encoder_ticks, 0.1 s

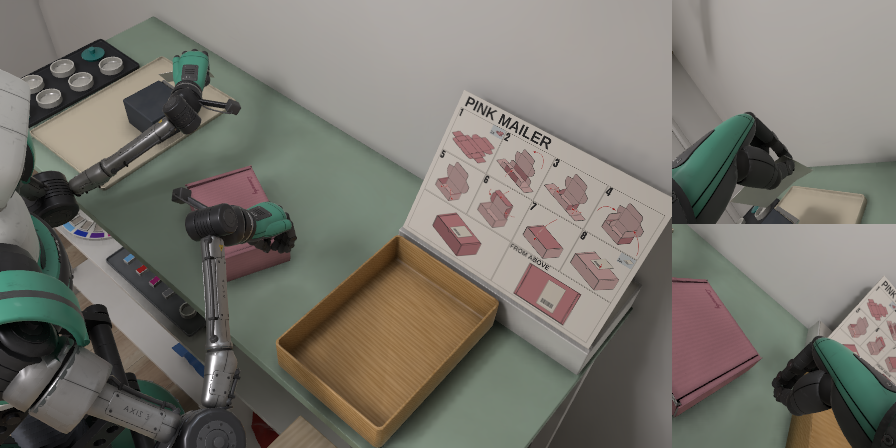R joints 52 34 -50 125 33 -84 41, 471 -26 947, 11 5 -99, 90 41 12, 0, tips 14 39 124, 21 48 125, 4 50 124, -12 51 122, -27 53 110. L joints 16 20 2 110 -54 -75 57, 526 491 976, 31 69 -66, -30 -58 -75, 0, tips 16 -42 124, 17 -52 125, 6 -45 63, -10 -42 56, -22 -41 51. Torso joints 240. Base. Camera 222 -832 1947, 29 60 -75, 90 -43 0
2641,2438,1476,3470,2420,1091,2510,0,14,39,124,21,48,125,4,50,124,-12,51,122,-27,53,110,2235,2279,2069,3303,1433,1195,2702,0,16,-42,124,17,-52,125,6,-45,63,-10,-42,56,-22,-41,51,240,0,0,2048

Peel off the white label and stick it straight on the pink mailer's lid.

2642,2438,1476,3471,2420,1089,2511,0,15,42,122,22,49,125,4,50,124,-12,51,122,-27,54,110,2163,2328,2097,3396,1622,1299,2641,0,16,-53,119,18,-40,120,6,-45,63,-10,-42,56,-21,-41,51,240,0,0,2048
